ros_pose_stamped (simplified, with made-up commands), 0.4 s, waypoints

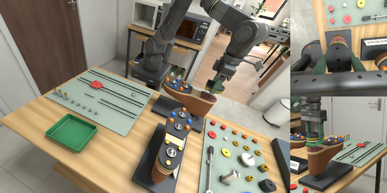R 419 412 237, 0 -1 -100, 100 0 0, 58. Base. Camera 982 286 541, -72 -22 -66, -42 89 15
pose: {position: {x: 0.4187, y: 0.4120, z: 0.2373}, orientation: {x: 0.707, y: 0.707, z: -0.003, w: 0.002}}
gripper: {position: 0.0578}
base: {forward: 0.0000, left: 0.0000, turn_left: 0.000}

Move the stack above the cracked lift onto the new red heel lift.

pose: {position: {x: 0.4374, y: 0.2654, z: 0.2566}, orientation: {x: 0.706, y: 0.708, z: -0.003, w: 0.002}}
gripper: {position: 0.0476}
base: {forward: 0.0000, left: 0.0001, turn_left: 0.000}
